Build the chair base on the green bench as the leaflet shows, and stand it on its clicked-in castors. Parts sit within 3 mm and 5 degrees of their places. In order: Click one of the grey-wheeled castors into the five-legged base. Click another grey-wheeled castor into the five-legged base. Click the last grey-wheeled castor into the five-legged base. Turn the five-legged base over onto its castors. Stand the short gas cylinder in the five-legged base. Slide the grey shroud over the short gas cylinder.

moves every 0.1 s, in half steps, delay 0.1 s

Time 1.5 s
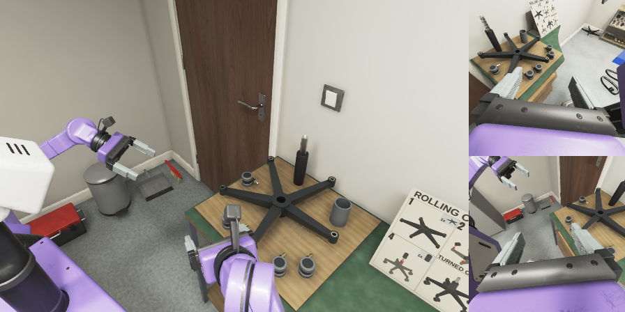C538 R482621341467550580593502537094e525643234 L425635415587545478471509405094e308642392

hold
R500494500 L500494500
R500480500e500482500 L500480500e500482500
R500462500e500462500 L500462500e500464500
R500446500e501446501 L500444500e501448501
R499440499e501442501 L499438499e501444501
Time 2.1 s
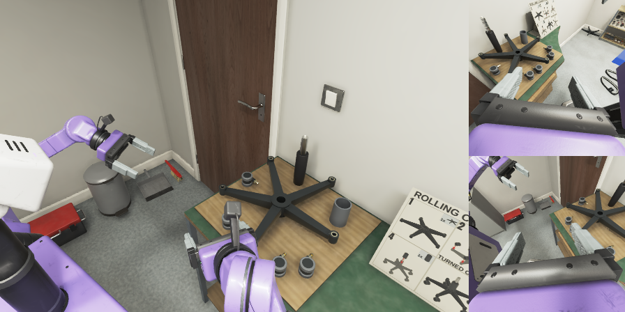C538 R482618341467550580593502537094e525640234 L425632415587545478471509405094e308639392

R499440499e501442501 L500440500e501444501
R500444500e500446500 L500446500e500446500
R500456500e497454497 L500458500e497450497
R500472500e499470496 L500474500e497464497
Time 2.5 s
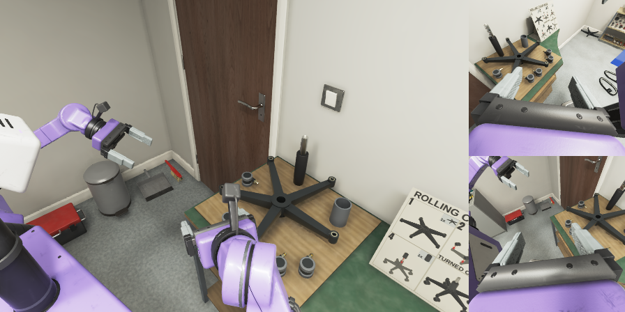C538 R482608341467550580593502537094e525631234 L425622415586545478471509405094e308630392

R500488500
hold
hold
hold
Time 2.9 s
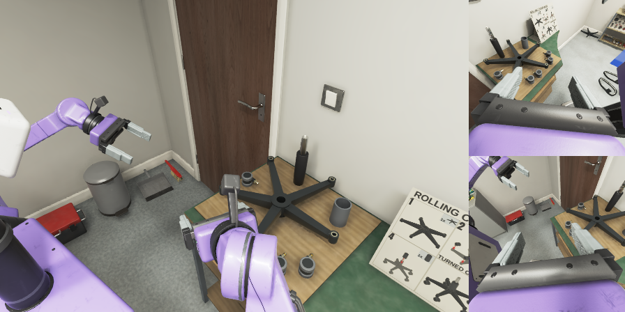C538 R482605341467550580593502537094e525627234 L425619415586545478471509405094e308626392

hold
hold
B503500499
B512500496
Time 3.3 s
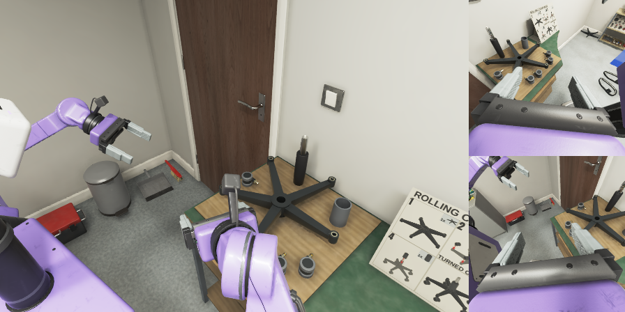C538 R482605341467550580593502537094e525627234 L425619415587545478471509405094e308626392

B525500491
B539500486
B551499482
B559499480
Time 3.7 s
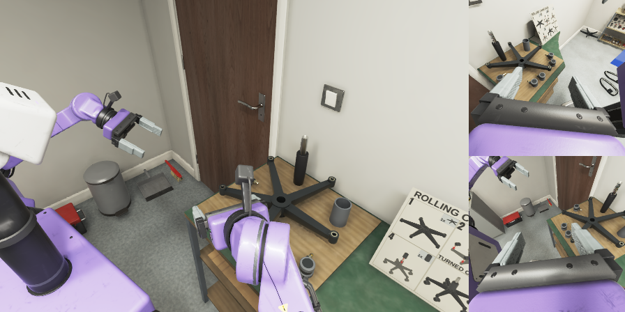C538 R489604348469550581594501535094e529627239 L434619424586545476468509406094e315626401

B563499479
R501500499 B563499480
L500498497 B559499479
B551499482
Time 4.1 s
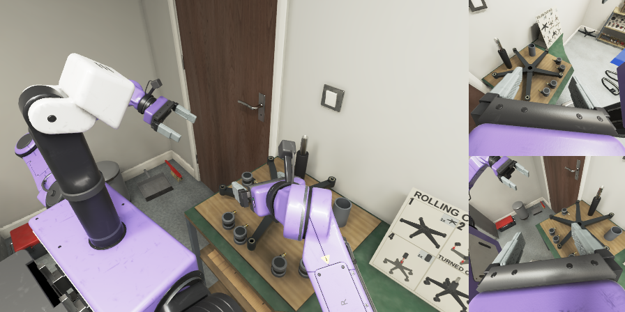C538 R509605364474550583596502529094e540627252 L458619443584545470463509408094e337626427

B541499486
B527500492
B513500497
hold
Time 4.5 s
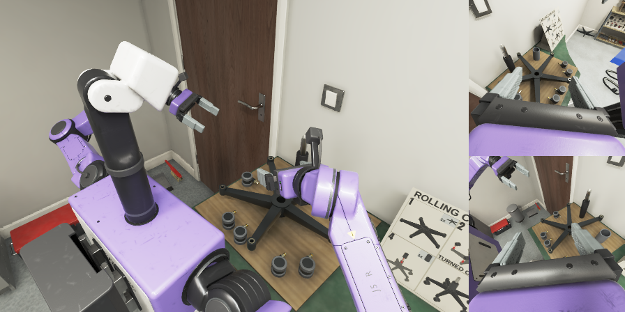C538 R521605373477550583597502526094e549627260 L473620454583545467459508409094e353625444

hold
hold
hold
hold
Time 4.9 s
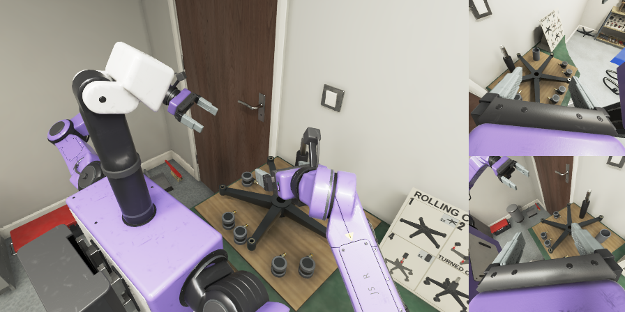C538 R520605372477550584597502526094e549627260 L472619453583545467459509409094e354626444

hold
hold
R519494512500500500476 L515502517500500500476
R545496530497500500500 L534508537
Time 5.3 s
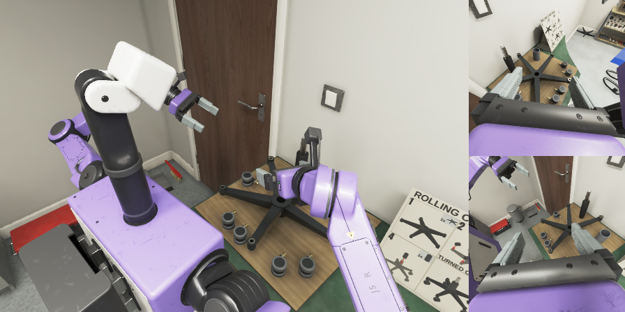C538 R520605372477550584597502526092e549627260 L472619453583545467459509409094e354626444

R583516550493502499500 L560526566500498503500
R604548559487504497500 L575546582501496506500
R604590549481506495500 L579570590498494509500
R588624531475508493500 L576588585500492510500
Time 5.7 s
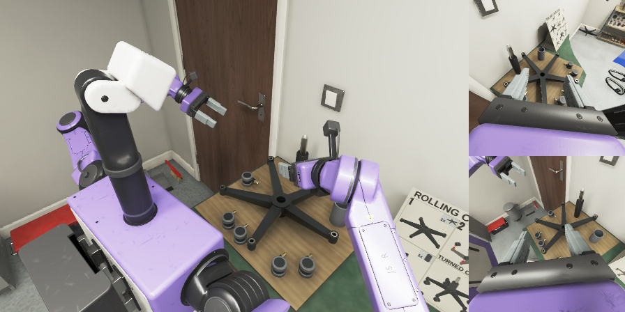C538 R533608380478554581597503525070e551623263 L482624463582547468460508409070e360621449

R565648511472510493500 L565608576500492510500
R548660497471510492500 L554622563500492510500
R536666490471510492500 L543634555500490510500
R528666484471510492500 L535642546500490513500
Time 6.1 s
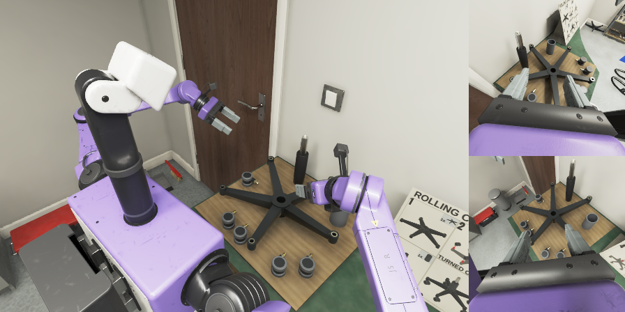C538 R544633382484566573598502520070e552625264 L493641475580551470463505407070e372618456

R523666480469510494500 L527648537500490513500
R519666476469510494500 L520650529500492513500
R515666474469510494500 L515652522500492510500
R513666474472510493500 L512652520500492510500
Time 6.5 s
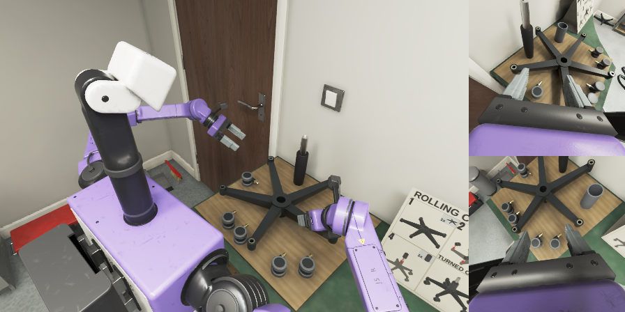C538 R548661379490578561599502514070e551629262 L498666482578557474467502406070e380621459

R510664475474508495500 L510648516501492508500
R509660476477506494500 L507640513501494508500
R507644478484504495500 L504622508501496506500
R504622482490504497500 L502602507
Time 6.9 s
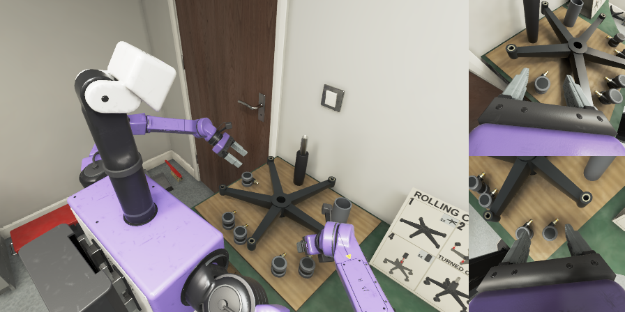C538 R550688375495587549600501509070e552630264 L500690484576561476470500405070e386627462

R503588487 L500576503
R499558492 L499550502
R501532496 L500530500
R500518497 L500516500
